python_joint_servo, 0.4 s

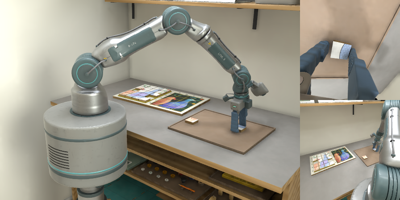R joints 50 56 79 13 36 40, 505 -507 30, 20 -3 -98, 97 -16 21, 56. Torso joints 211. Base. Camera -933 -968 652, 78 53 -33, 56 -83 0
arm.servo_j([0.866, 0.974, 1.384, 0.227, 0.631, 0.691])
arm.gripper.move(0.056)
torso.move(0.211)
base.move(0.000, 0.000, 0.000)

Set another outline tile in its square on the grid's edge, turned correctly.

arm.servo_j([0.866, 0.974, 1.385, 0.228, 0.631, 0.691])
arm.gripper.move(0.042)
